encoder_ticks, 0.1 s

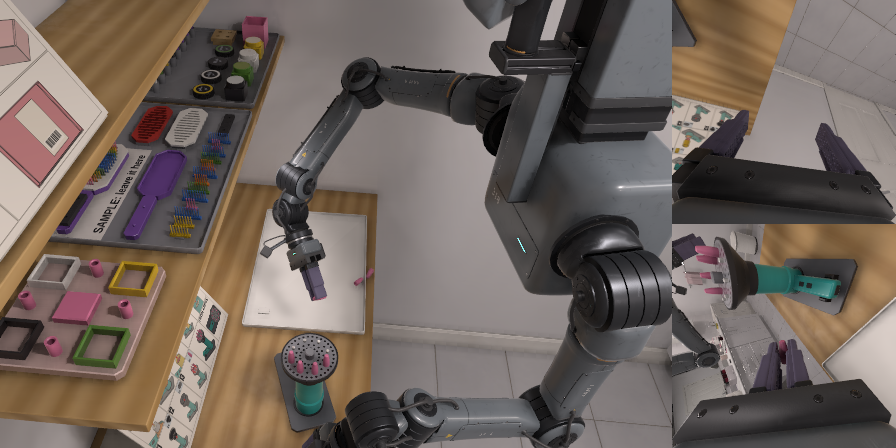R joints 78 48 -118 90 -30 41 -71, 418 -150 173, -26 76 -60, 37 -50 -79, 13. L joints -5 0 6 119 5 -86 -10, 478 301 204, 47 6 -88, -2 100 6, 94. Torso joints 725. Base. Camera 514 698 1175, -11 -73 -67, -99 12 4
2936,2592,707,3069,1711,2511,1238,13,1988,2049,2113,3408,2100,1074,1934,94,725,0,0,2048

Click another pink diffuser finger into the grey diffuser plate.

2918,2553,719,3024,1790,2597,1098,0,1988,2047,2113,3408,2099,1074,1933,94,725,0,0,2048
